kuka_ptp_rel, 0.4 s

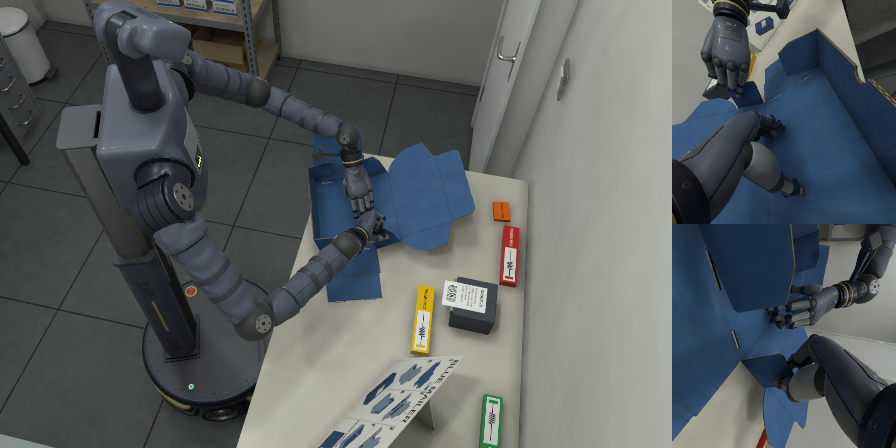R joints 28 32 -51 90 55 -27 -81, 593 -78 73, 79 6 -61, -8 100 0, 0, tips 15 40 124, 17 51 125, 6 45 63, -11 43 56, -22 42 51. L joints 40 26 -56 74 77 -58 -56, 528 79 16, 1 -1 -100, -15 99 -1, 85, tips 13 4 125, 21 -99 126, 4 -95 125, -12 -100 122, -27 -98 106. Torso joints 824. Base. Camera 303 -999 1437, 9 58 -81, 99 -15 1

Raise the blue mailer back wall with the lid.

R: PTP_REL {A1 2.33, A2 -2.22, A3 2.00, A4 -2.49, A5 -0.65, A6 -7.99, A7 7.42}
L: PTP_REL {A1 0.05, A2 -0.08, A3 -0.02, A4 -0.10, A5 -0.02, A6 -0.02, A7 0.01}
L: GRIP(69.5)
L: SET_thumb({thumb_x 1.1, thumb_y 1.9, thumb_z 0.5})
L: SET_middle({middle_x 0.2, middle_y -3.4, middle_z 1.2})
